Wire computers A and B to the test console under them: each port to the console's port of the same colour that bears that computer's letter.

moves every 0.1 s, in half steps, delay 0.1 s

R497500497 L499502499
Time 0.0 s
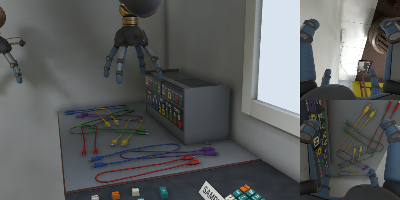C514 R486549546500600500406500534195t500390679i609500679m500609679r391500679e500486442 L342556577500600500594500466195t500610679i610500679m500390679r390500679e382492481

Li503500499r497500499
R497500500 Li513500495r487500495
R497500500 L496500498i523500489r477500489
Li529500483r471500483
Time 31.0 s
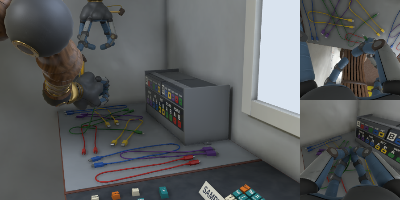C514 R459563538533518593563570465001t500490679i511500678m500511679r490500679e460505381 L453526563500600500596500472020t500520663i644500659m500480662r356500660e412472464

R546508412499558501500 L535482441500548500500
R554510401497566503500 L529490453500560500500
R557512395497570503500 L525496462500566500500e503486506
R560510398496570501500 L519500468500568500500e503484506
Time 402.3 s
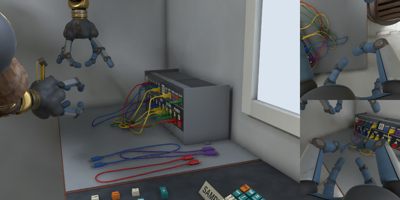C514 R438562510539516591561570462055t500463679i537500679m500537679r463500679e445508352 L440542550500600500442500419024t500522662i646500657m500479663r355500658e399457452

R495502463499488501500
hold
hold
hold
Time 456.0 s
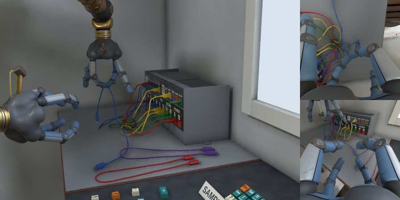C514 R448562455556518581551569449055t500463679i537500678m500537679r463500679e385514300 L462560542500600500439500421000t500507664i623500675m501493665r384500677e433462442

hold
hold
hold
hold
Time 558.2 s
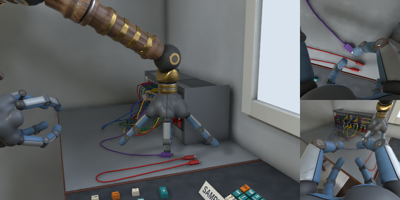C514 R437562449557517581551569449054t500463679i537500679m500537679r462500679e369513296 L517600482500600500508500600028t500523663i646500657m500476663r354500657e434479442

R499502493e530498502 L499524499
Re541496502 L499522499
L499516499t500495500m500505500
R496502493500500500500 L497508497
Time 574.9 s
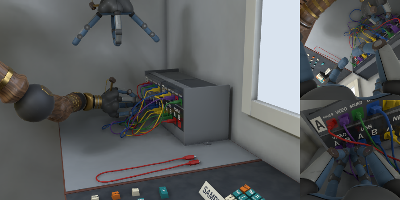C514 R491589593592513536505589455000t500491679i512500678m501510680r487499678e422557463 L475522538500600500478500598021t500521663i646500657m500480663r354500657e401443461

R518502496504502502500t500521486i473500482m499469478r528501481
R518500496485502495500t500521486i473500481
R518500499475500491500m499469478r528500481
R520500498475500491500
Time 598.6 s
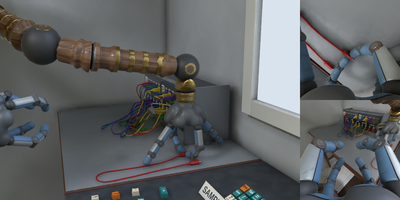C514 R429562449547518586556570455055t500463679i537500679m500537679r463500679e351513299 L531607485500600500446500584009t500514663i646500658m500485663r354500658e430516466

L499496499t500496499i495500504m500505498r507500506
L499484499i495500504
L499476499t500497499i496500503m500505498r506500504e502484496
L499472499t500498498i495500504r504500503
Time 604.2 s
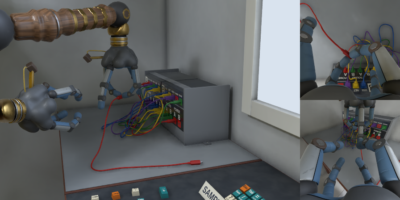C514 R444562477547517587557570456055t500463679i537500679m500537679r463500679e361553322 L478566520500600500412500547005t500511662i615500677m500487662r384500677e409505439

R511496497
R526490498e526524525 Lt500493495
R544484500 Lt500494495m500511492
R558480505e553532538
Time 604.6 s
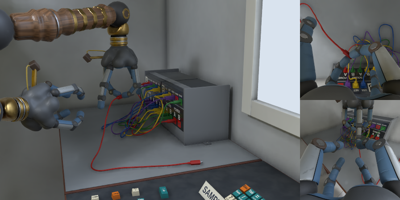C514 R447561477547517587557570456055t500463679i537500679m500537679r463500679e363553323 L478566520500600500412500547005t500511662i615500677m500487662r384500677e409505439

R561486535e556560571
R559492568e561582605 Lt500494496
R556498590e564590627 Lm500510493
R554500600e562586640
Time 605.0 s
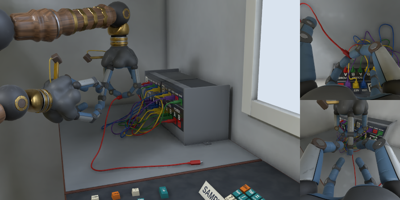C514 R459557483546517587557570456055t500463679i537500679m500537679r463500679e376560332 L478566519500600500412500547005t500512662i615500677m500487662r384500677e409505439

R545504590t500506500i495500500m500495500r505500500e551570631 L497502497
R533510566e532552605
R522518543t500506500i495500500m500495500r505500500e511542584
R515528527t500506500i495500500m500495500r505500500e491538572
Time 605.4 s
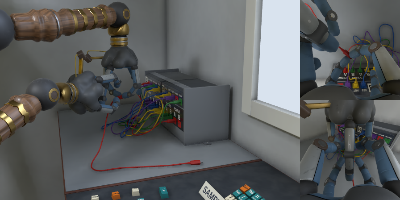C514 R471558505546517587557570456047t500467679i534500679m500534679r466500679e387572353 L478566520500600500412500547005t500511663i615500677m500487662r384500677e409505438

R510532519t500506500i495500500m500495500r505500500e486532561
R505530514t500506500i495500500m500495500r505500500e495524547
R504524510t500506500i495500500m500495500r506500500e502516537
R503514506t500506500i495500500m500495500r506500500e504514533
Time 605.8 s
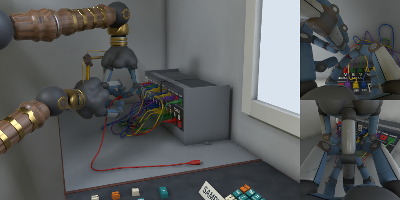C514 R474564510546517587557570456035t500474679i528500679m500529679r472500679e386576361 L478566519500600500412500547005t500511663i615500677m500487662r384500677e409505438

R501506504t500506500i495500500m500494500r506500500e504512530
Rt500506500i494500500m500494500r506500500e505510528 L497498497
R499498499t500506500i494500500m500494500r506500500
Rt500506499i494500499m500494499r506500499 L499498499
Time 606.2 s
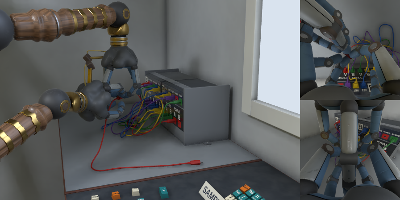C514 R475565512546517587557570456021t500482679i522500679m500522679r478500679e386577363 L478566519500600500412500547005t500511663i615500677m500487662r384500677e409505438

R497498497t500501499i494500499m500494499r506500499 L499498499
R500498497i494500500m500494500r506500500 L499498499
R500498500m500495500r505500500 L497496497
R501498501i495500500m500495500r505500500
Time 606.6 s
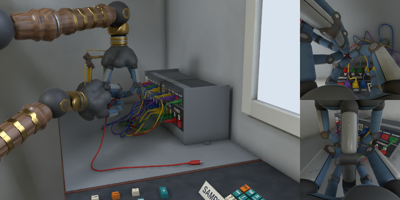C514 R474565512547517587557570456011t500485679i516500679m500516679r485500679e386577363 L478565520500600500412500547005t500511663i615500677m500487663r384500677e409505438

R501498501i499500499m500494499r506500499 L499498496t500497498m500505497
R501498501m500494499r504500499 L499498496t500500499m501500500
Rm500493499r501500499 L499498496t500501500m501499500
R499498501t500503498i492500497m500494496r507500496 L499498496t500502500m501498500
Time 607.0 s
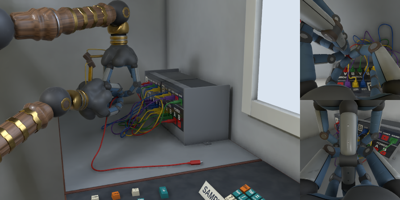C514 R475564512547517587557570456007t500485679i514500679m500512680r489500680e387577364 L478565520500600500412500547006t500512663i615500677m499486663r384500677e409504438

R497498500t500505498i490500496m500493495r509500495 L499498496t500503500m500497500
R497498497t500505498i490501496m500493495r509500495 L499498499t500503500m500497500
Rt500505497i490500495m500493495r510500494 L501492501t500507500i513500494m500494500r488500494
Rt500506497i489500494m500491495r511500494 L504480507i517500491m500496500r483500491
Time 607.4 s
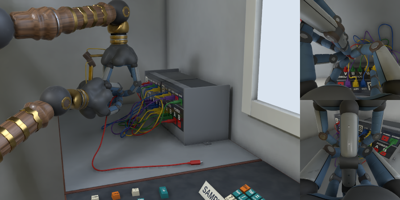C514 R475564513547517587557570456003t500486678i512500679m500508678r490500679e387578364 L478564519500600500412500547010t500514663i615500677m500484663r384500677e409504438

Rm500490494r512500493 L507470513i521500487r483500490
Ri488500493 L510462519i517500487r484500489
Rt500506496r512500493 L511448523i513500490r487500490
R497500497t500507496r513500493 L515434527i508500493r490500492
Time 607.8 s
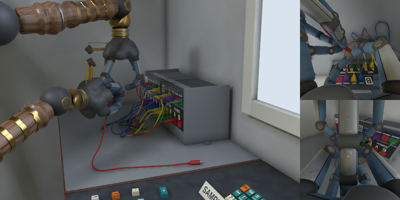C514 R475564513547517587557570456002t500487678i511500679m500508678r491500679e387578364 L480558523500600500412500547021t500521663i637500665m500480663r365500666e413501440

Ri487500493m500489494 L516428531e554438537
L516430531i502500498r497500497e552412534
Rm500489493r513500492 L514440526e543426531
Ri486500492m500488493r514500492e504510524 L510458519
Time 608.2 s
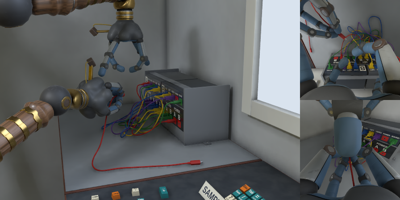C514 R475564513547517587557570456002t500487678i511500679m500508678r491500679e387577364 L484543530500600500412500548021t500521663i645500658m500480663r355500659e421488445

Rt500508496 L504476510
L501488501i501500500
Rm500488492r515500491
hold
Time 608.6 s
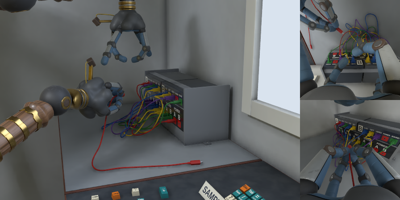C514 R475564513547517587557570456002t500487678i511500679m500508678r491500679e387577364 L485536533500600500412500547021t500521663i646500657m500480663r354500657e423482447

Rt500509495i485500491m500487492
Ri484500491m500486492r516500491
hold
L497500497
hold
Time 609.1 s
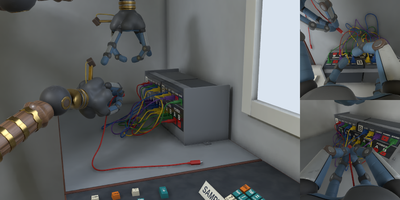C514 R475564513547517587557570456001t500487678i511500679m500508678r491501679e387578364 L485536533500600500412500547021t500521663i646500657m500480663r354500657e423482447

hold
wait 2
Re489518538
Re479524548
Re478524549
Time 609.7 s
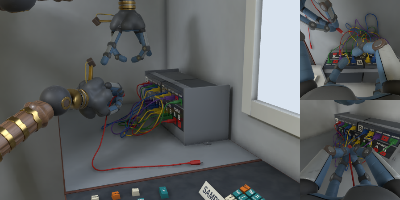C514 R475564513547517587557570456001t500487678i511500679m500508678r491501679e385578365 L485536533500600500412500547021t500521663i646500657m500480663r354500657e423482447

R494498497507498496500 L499492493
R486494494520492492500e503502514 L502476487e514480514
R482492490526490489500e536472457 L506472480500496500500e511460512
R483494488526490489500e565454443 L508482476500488500500e508458509
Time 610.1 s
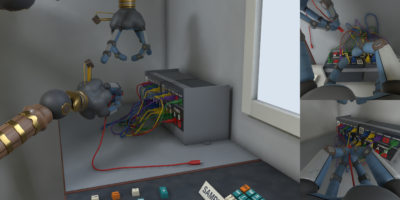C514 R474563513544510589560571462001t500487678i511500679m500508678r491500679e382580366 L486534532500600500412500547021t500521663i646500657m500480663r354500657e423480446

R485494490526490489500 L508492476500484500500e508474509
R487496493524492491500 L509496478500484500500e511490512
R486496494523492489500e604430475 L510494476500482500500e510494510
R490498487520502489500e551466498 L509510472500474500500e507506507
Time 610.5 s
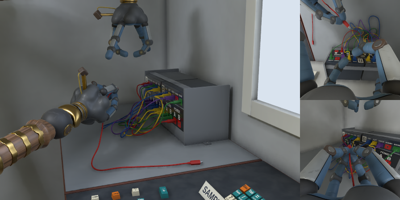C514 R471560511539490592567571479001t500487678i511500679m500508678r491500679e398566350 L488531527500600500408500538021t500521663i646500657m500480663r354500657e421475444

R499502473514520492500e453540526 L512542466501462499500e504524504
R502506468511530495500e390588547 L512564463501454499500
R502504476507526496500e393580556 L506548472500464500500
R505504487501518499500e418560556 L503526483499480499500
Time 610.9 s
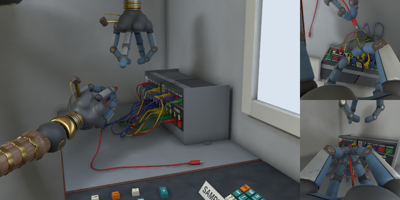C514 R470560507545479587569570481001t500487678i511500679m500508678r491500679e394567350 L490537522500600501401500516021t500521663i646500657m500480663r354500657e418479442

R506506492499514501500e431550555 L503518492499490499500
R503508492497512503500e428550558 L503516492500492500500
R503506492499512501500e424548565 L502514490500490500500
R503508489499512501500e418546570 L500514489500490500500
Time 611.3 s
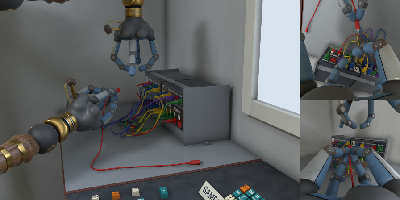C514 R472561505557478579566570471001t500487678i511500679m500508678r491500679e379576356 L492543519500600500400500500021t500521663i646500657m500480663r354500657e418482442

R503512489498514504500e413544577 L500514492500490500500
R504510490498514504500e416542583 L500514492501490499500
R504508490499512501500e430534578 L502514490501490499500
R506512489497512500500e448524564 L502514490500490500500
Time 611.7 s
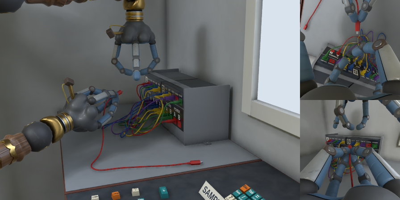C514 R473562503565480573561570464001t500487678i511500679m500508678r491500679e364583366 L492546517500600500400500492021t500521663i646500657m500480663r354500657e417483441

R506514489499512501500e476514542 L503514492500492500500
R509516492498516504500e517504512 L502512493500492500500
R509520492496518507500e543498495 L502510493499492499500
R507522496494518508500e540500504 L502510493499494499500
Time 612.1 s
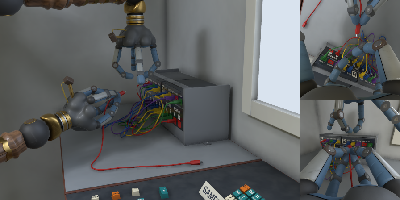C514 R475563502572482567557571458001t500487678i511500679m500508678r491500679e357586373 L493549516499600500401499485021t500521663i646500657m500480663r354500657e417485441

R507520496493518507500e531504515 L499510493500494500500
R504518499494518506500e524506525 L499510493501492499500
R506518497496520507500 L499510493501492499500
R520530500493530513500e523514561 L500508494
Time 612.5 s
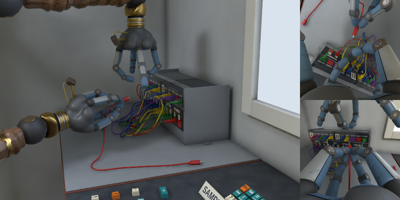C514 R477567501581489557546571448001t500487678i511500679m500508678r491500679e363585372 L493551514500600500402500480021t500521663i646500657m500480663r354500657e416486440

R537546506488542520500e528520595
R548552515488538520500e523522614
R559548521491524514500e510518615 L499500499
R568544518496512507500e489516616
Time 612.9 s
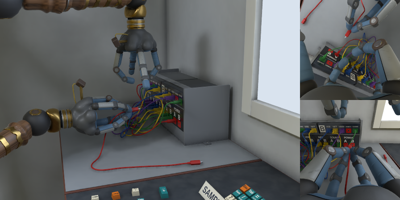C514 R485576503593503536523571434001t500487678i511500679m500508678r491501679e368588386 L494552514500600500403500478021t500521663i646500657m500480663r354500657e416486440

R570540518e466512624
R565538516
R553538515500500500500
R542536512
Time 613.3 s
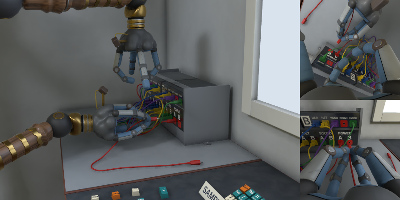C514 R501584507595506530517571431001t500487678i511500679m500508678r491501679e365590406 L494552514500600500402501478021t500521663i646500657m500480663r354500657e416486440

R532528508
R518518502
hold
hold
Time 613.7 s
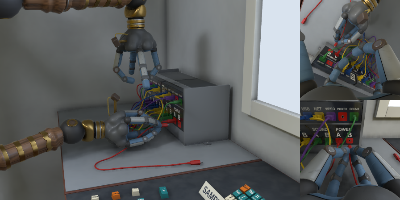C514 R508591510595506530517570431001t500487678i511500679m500508678r491501679e361589420 L494552514500600500402500478021t500521663i646500657m500480663r354500657e416486440

hold
hold
hold
R499500496
hold
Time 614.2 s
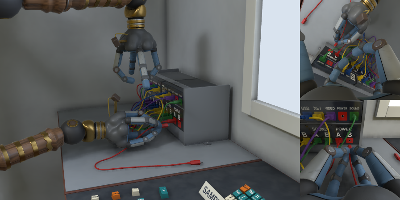C514 R508591510595506530517570431001t500487678i511500679m500508678r491501679e361589420 L494552514500600500402500478021t500521663i646500657m500480663r354500657e416486440

hold
R496500496
hold
R501500499
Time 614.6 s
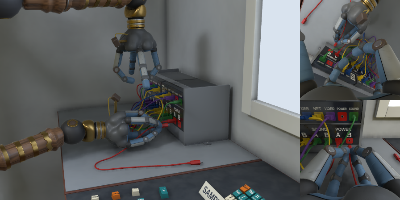C514 R508591510595506530517570431001t500487678i511500679m500508678r491501679e361589420 L494552514500600500402500478021t500521663i646500657m500480663r354500657e416486440

R514502503501498501500
R524500505
R524498505500498500500e503490555
R520500503499496501500e515492533
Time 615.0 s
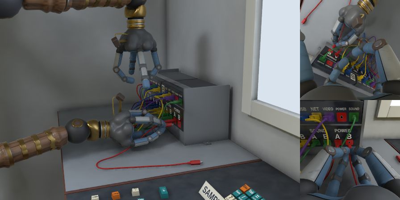C514 R512590511595507531517571432001t500487678i511500679m500508678r491501679e360589426 L494552514500600500402500478021t500521663i646500657m500480663r354500657e416486440

R516500499e518494522
R510500499e515494522
R508502500e511494523
R507502502e511494526
